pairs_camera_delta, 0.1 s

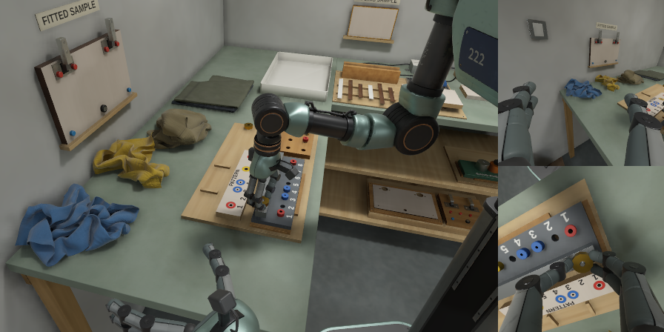R 36 81 836, -2 80 60, -59 48 -65, 23, tips 0 -20 145, 12 20 146, -12 21 146. L -110 157 462, -72 -38 59, 70 -37 61, 126, tips 0 75 145, 12 -74 147, -12 -74 147. Base. Camera 635, 3 -80 -60

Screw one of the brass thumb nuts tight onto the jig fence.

R: position x=-1 y=+0 z=-1 rotation rx=-0.8 ry=+22.8 rz=+17.1 grip=-15 thumb thumb_x=+0 thumb_y=+6 thumb_z=-2 index index_x=+0 index_y=-5 index_z=-2 middle middle_x=+0 middle_y=-5 middle_z=-2 | L: position x=+0 y=+0 z=+0 rotation rx=-0.1 ry=+0.0 rz=+0.1 | base forward=+0 left=+0 turn_left=+0.0
